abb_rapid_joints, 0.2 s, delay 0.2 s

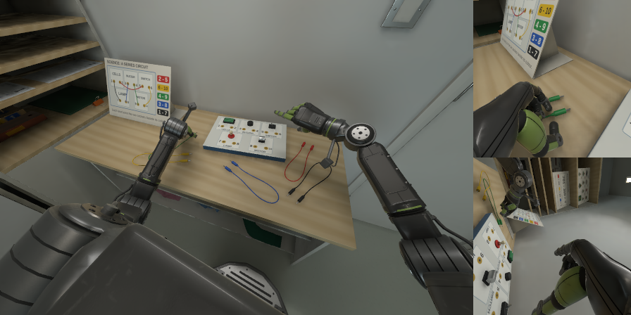R joints 58 15 -48 74 105 -38 -91, 617 82 193, 60 58 -55, -26 79 56, 72, tips 15 -12 123, 16 105 124, 6 44 74, -10 40 66, -21 39 60. L joints 15 34 8 99 5 -78 83, 534 501 40, 53 -11 -84, -21 -98 0, 10, tips 17 -29 106, 18 -65 108, 6 -43 75, -10 -40 66, -22 -39 59. Torso joints 330. Base. Head 26 48. Camera 93 37 537, 60 30 -74, 44 -90 0
T_ROB_R: MoveAbsJ [58.2,15.4,-48.2,73.9,104.7,-38.0,-90.6], vmax, fine, tool0;
T_ROB_R: g_MoveTo 71.9;
T_ROB_R: Set_thumb [15.1,-12.3,123.0];
T_ROB_R: Set_index [15.6,105.5,123.8];
T_ROB_R: Set_middle [5.9,43.7,74.3];
T_ROB_R: Set_ring [-10.1,40.4,65.9];
T_ROB_R: Set_little [-21.4,39.0,59.7];
T_ROB_L: MoveAbsJ [14.8,34.4,8.1,98.6,4.7,-77.8,83.3], vmax, fine, tool0;
T_ROB_L: g_MoveTo 9.7;
T_ROB_L: Set_thumb [17.3,-29.3,106.1];
T_ROB_L: Set_index [17.5,-64.5,107.8];
T_ROB_L: Set_middle [6.3,-43.4,74.5];
T_ROB_L: Set_ring [-10.0,-39.9,66.0];
T_ROB_L: Set_little [-21.6,-39.0,59.5];
Set_torso [329.8];
Set_base [0.0,0.0,0.0];
Set_head [26.4,48.0];

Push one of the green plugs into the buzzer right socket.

T_ROB_R: MoveAbsJ [58.3,15.5,-48.2,74.0,104.6,-38.0,-90.4], vmax, fine, tool0;
T_ROB_R: g_MoveTo 71.7;
T_ROB_R: Set_thumb [14.9,-12.0,123.1];
T_ROB_R: Set_index [15.7,105.6,124.2];
T_ROB_R: Set_middle [5.9,43.7,74.2];
T_ROB_R: Set_ring [-10.2,39.8,66.0];
T_ROB_R: Set_little [-20.8,38.6,59.4];
T_ROB_L: MoveAbsJ [17.9,34.2,5.9,89.8,3.6,-71.7,84.1], vmax, fine, tool0;
T_ROB_L: g_MoveTo 10.0;
T_ROB_L: Set_thumb [17.3,-29.8,106.3];
T_ROB_L: Set_index [17.6,-64.9,107.3];
T_ROB_L: Set_middle [6.3,-43.5,74.6];
T_ROB_L: Set_ring [-10.0,-40.0,65.9];
T_ROB_L: Set_little [-21.4,-39.1,59.3];
